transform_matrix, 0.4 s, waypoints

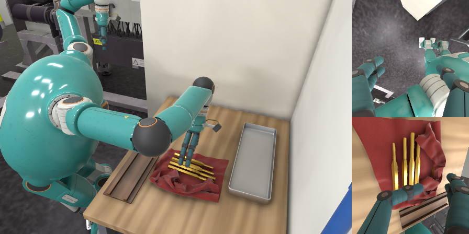R 432 -345 937, -24 -33 -91, -53 -74 41, 48, tips 0 15 128, 12 80 144, -12 79 144. L 197 327 1101, -10 -1 -99, -1 -100 1, 106, tips 0 62 145, 12 -61 146, -12 -61 146. Base. Camera 209 -950 1583, 21 77 -60, 97 -26 1
right matrix: 0.810 -0.534 -0.241 0.432 -0.586 -0.740 -0.331 -0.345 -0.002 0.409 -0.912 0.937; gripper: 0.048; thumb: 0.000 0.015 0.128; index: 0.012 0.080 0.144; middle: -0.012 0.079 0.144
left matrix: 0.995 -0.008 -0.100 0.197 -0.009 -1.000 -0.008 0.327 -0.100 0.009 -0.995 1.101; gripper: 0.106; thumb: 0.000 0.062 0.145; index: 0.012 -0.061 0.146; middle: -0.012 -0.061 0.146
base: 0.000 0.000 0.000

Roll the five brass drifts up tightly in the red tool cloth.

right matrix: 0.802 -0.565 -0.195 0.430 -0.597 -0.760 -0.257 -0.347 -0.003 0.323 -0.946 0.940; gripper: 0.086; thumb: 0.000 -0.049 0.146; index: 0.012 0.055 0.146; middle: -0.012 0.054 0.146
left matrix: 0.995 -0.008 -0.100 0.197 -0.009 -1.000 -0.009 0.327 -0.100 0.010 -0.995 1.101; gripper: 0.107; thumb: 0.000 0.063 0.145; index: 0.012 -0.061 0.147
